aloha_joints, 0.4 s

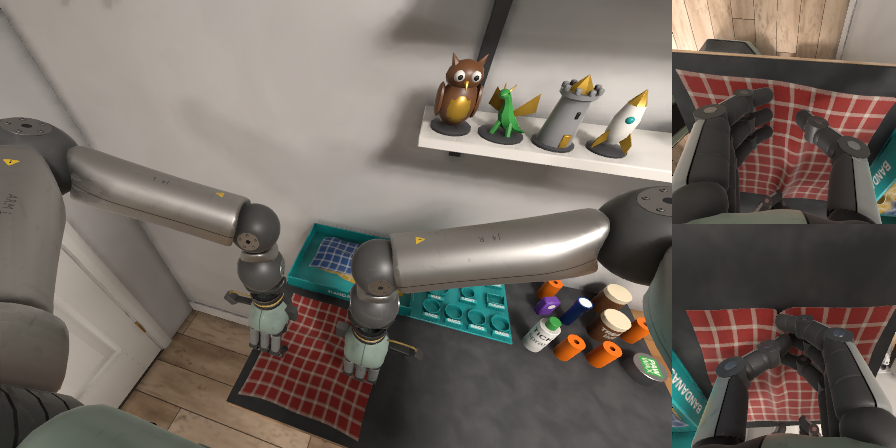R joints 93 1 -110 108 -69 -3 14, 373 46 30, -1 0 -100, -100 -1 1, 0, tips 0 -1 141, 23 1 143, 0 10 147, -23 1 143. L joints 100 50 -122 129 -67 -8 -15, 370 237 33, -4 0 -100, 100 -1 -4, 23, tips 0 21 145, 23 -20 147, 0 -20 147, -23 -19 146. Torso joints 789. Base. Camera 134 27 650, 69 22 -69, 31 -95 0
[1.743, 0.872, -2.132, 2.257, -1.175, -0.146, -0.257, 0.18, 0.000, 0.021, 0.145, 0.023, -0.020, 0.147, 0.000, -0.020, 0.147, -0.023, -0.019, 0.146, 1.626, 0.026, -1.928, 1.878, -1.212, -0.048, 0.252, 0.00, 0.000, -0.001, 0.141, 0.023, 0.001, 0.143, 0.000, 0.010, 0.147, -0.023, 0.001, 0.143, 0.789, 0.000, 0.000, 0.000]

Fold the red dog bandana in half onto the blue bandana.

[1.742, 0.868, -2.132, 2.253, -1.175, -0.146, -0.258, 0.27, 0.000, 0.028, 0.145, 0.023, -0.026, 0.147, 0.000, -0.026, 0.147, -0.023, -0.026, 0.146, 1.625, 0.026, -1.929, 1.878, -1.212, -0.049, 0.252, 0.00, 0.000, 0.005, 0.138, 0.023, 0.000, 0.143, 0.000, -0.002, 0.142, -0.023, 0.000, 0.143, 0.789, 0.000, 0.000, 0.000]
